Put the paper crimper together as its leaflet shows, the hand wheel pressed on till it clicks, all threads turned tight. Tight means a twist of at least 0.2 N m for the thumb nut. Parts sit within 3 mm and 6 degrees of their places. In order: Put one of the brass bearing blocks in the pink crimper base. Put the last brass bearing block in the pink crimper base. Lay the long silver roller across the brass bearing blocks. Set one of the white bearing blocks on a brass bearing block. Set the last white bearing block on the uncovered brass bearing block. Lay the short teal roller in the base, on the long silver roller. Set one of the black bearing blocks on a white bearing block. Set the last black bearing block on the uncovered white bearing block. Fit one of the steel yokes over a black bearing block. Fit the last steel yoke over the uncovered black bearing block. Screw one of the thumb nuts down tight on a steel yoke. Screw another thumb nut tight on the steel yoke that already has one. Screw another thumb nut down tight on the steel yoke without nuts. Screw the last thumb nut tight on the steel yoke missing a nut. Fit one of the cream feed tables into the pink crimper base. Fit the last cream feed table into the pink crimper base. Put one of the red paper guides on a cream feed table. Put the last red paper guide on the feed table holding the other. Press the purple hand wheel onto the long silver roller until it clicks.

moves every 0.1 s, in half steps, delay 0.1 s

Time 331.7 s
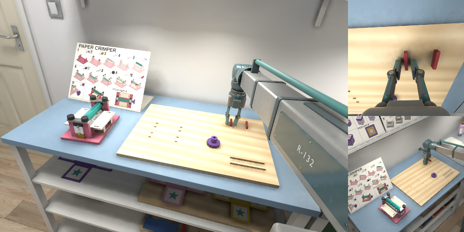C531 R572623447500600500597500478024e571564422

R500500500500500500476
hold
hold
hold
hold
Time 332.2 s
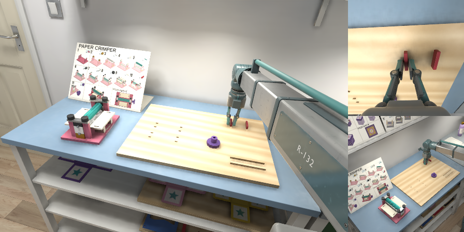C531 R572623447500600500597500478007e571564422

hold
hold
hold
R497468501
R487436501500496500500
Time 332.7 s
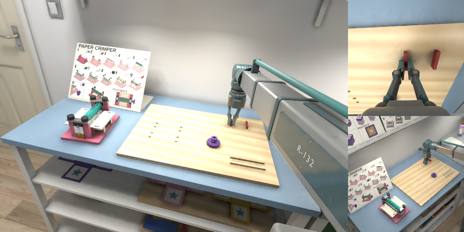C531 R572623447500600500597500478007e571564422

R457416500502486501500
R422420499502474501500
R391442498503462502500
R372464497503456502500
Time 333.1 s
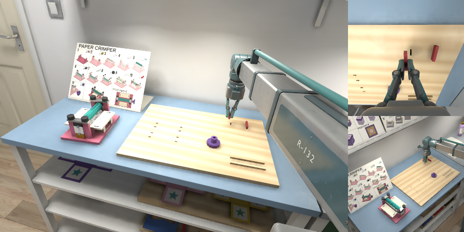C531 R567612447499600500599501484007e566554421

R364480496503452502500
R360486499503452502500
R360486499503450502500
R360486499504450505500
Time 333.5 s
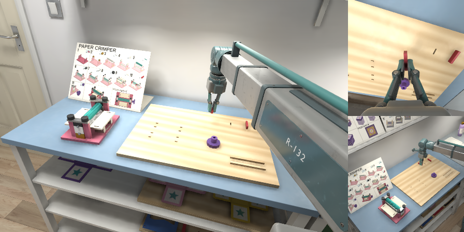C531 R542607446498600502599501514007e543549420

R358486497504450505500
R358486497504452505500
R358486497504452505500
R358486497502452504500
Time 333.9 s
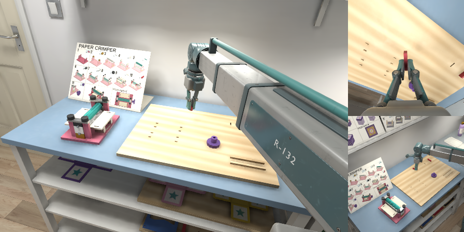C531 R521605446496600503592503538007e529548420

R358488497503450502500
R360488499503450502500
R360488499505452503500
R360486499504452505500
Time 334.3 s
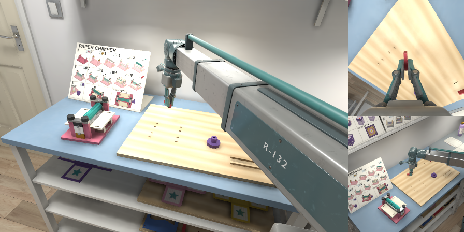C531 R495602446493600504576503565007e505545421

R358486497504452505500
R358486497502450504500
R358486497503450502500
R358486497505452503500
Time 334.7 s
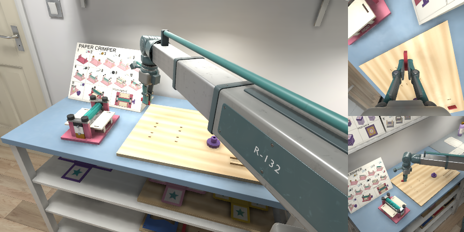C531 R471600446490599503555503584007e485544422

R359488496505452503500
R362492498504452505500
R377518498502456504500
R396548498502464504500
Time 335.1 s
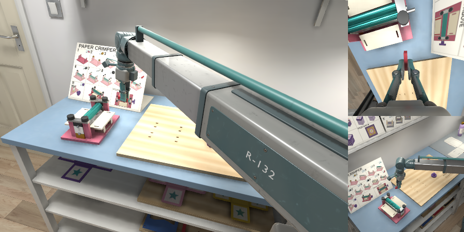C531 R448598446488599503529501596007e466543423

R433570499502478501500
R465574499
R491554499
hold
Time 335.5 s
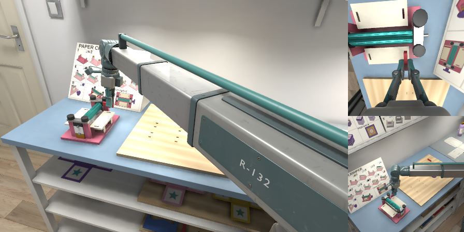C531 R437609446487599502517500599007e458553424

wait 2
R500500500
hold
R500502500499498502500
R499504502
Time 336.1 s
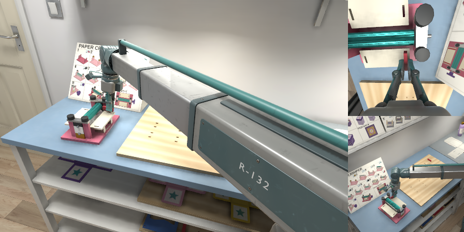C531 R437611445487599502517500599007e458554423

R501506503
R502506501501500503500
R502506501500500500500
R503504499499500494500
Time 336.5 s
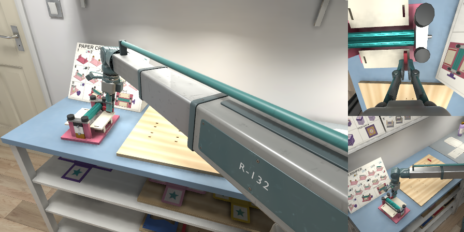C531 R437612446486599502516501599007e459554424

R500502500499500487500
R497502501497500479500
R494504501497500479500
R494508501497500483500
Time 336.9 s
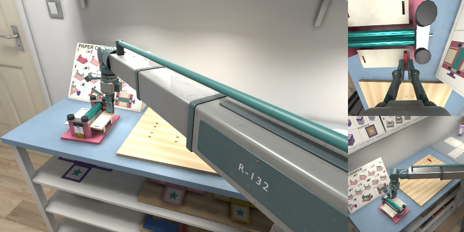C531 R437613446495600500516501599007e454555425

R497508501498500489500
hold
R500502500
hold
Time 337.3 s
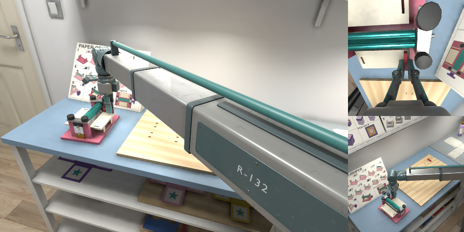C531 R437614446500600499516501599007e451556426

hold
R500500500500500500510
R500500500500500500509
hold
hold
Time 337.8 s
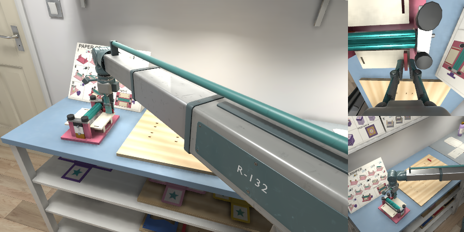C531 R437614446500600499516501599016e451556426

R500482500
R500450500
R507414500500502500500
R519388500500506500500
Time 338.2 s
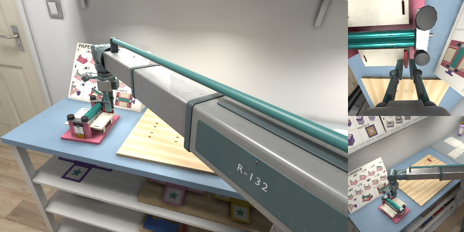C531 R437607446500600499516501599016e451550426

R549398499500516500508
R585430498500528500500
R618468496500536500500
R635498498500542500500
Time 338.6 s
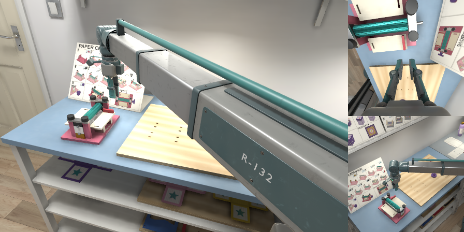C531 R446594446500600499526501597020e457539425

R643512498500544500500
R644518499500544500500
R644520496500544500500
R644520496500544500500
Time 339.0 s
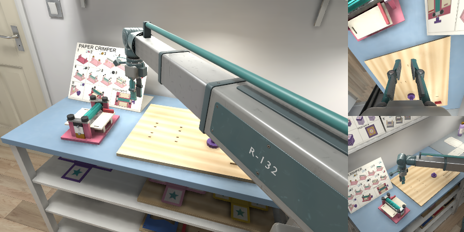C531 R469596445499600500549501587024e478539423

R644520496499544497500
R644520496499544497500
R644520499499544497500
R644520499500544500500
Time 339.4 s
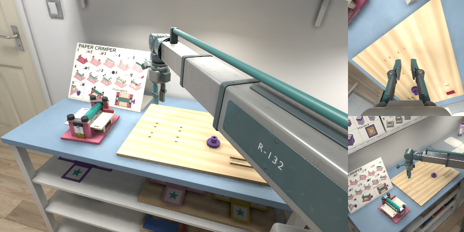C531 R496599444499600500572501570024e505543421

R643520498500546500500
R644520496500546500500
R644520496501544498500
R644520496501544498500
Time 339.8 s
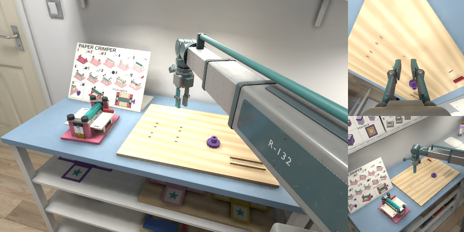C531 R517602444499600500586501551024e521545420

R644520496499544497500
R644520496498544499500
R643518498498544499500
R643518498500544500500
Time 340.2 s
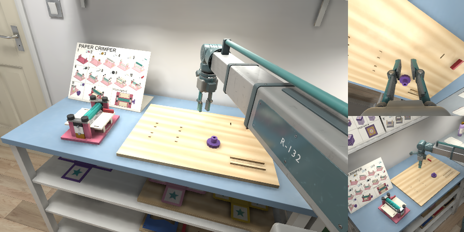C531 R544606443499600500597501525024e547549419

R643518498501544498500
R644520496501544498500
R644520496499544497500
R643520498498544499500
